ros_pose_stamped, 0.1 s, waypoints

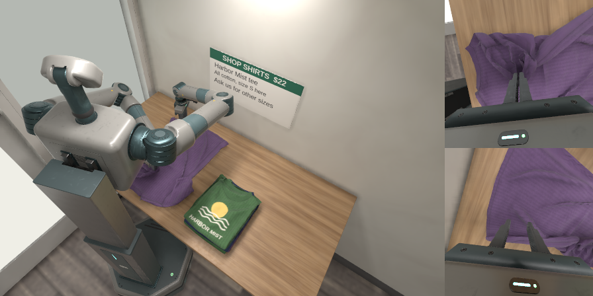R 631 -83 132, 0 1 -100, -100 -1 0, 46. L 297 -26 82, 8 23 -97, 94 -34 0, 4. Base. Camera -431 -571 1319, 61 13 -78, 26 -97 4
right_pose: {position: {x: 0.6315, y: -0.0828, z: 0.1316}, orientation: {x: -0.710, y: 0.704, z: 0.004, w: 0.002}}
right_gripper: {position: 0.0459}
left_pose: {position: {x: 0.2970, y: -0.0261, z: 0.0817}, orientation: {x: -0.814, y: -0.568, z: -0.098, w: 0.070}}
left_gripper: {position: 0.0040}
base: {forward: 0.0000, left: 0.0000, turn_left: 0.000}

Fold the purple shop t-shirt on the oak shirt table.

right_pose: {position: {x: 0.6379, y: -0.0769, z: 0.1277}, orientation: {x: -0.736, y: 0.677, z: -0.003, w: -0.001}}
left_pose: {position: {x: 0.3017, y: -0.0213, z: 0.0836}, orientation: {x: -0.814, y: -0.568, z: -0.098, w: 0.070}}
left_gripper: {position: 0.0000}
base: {forward: -0.0010, left: 0.0003, turn_left: 0.000}
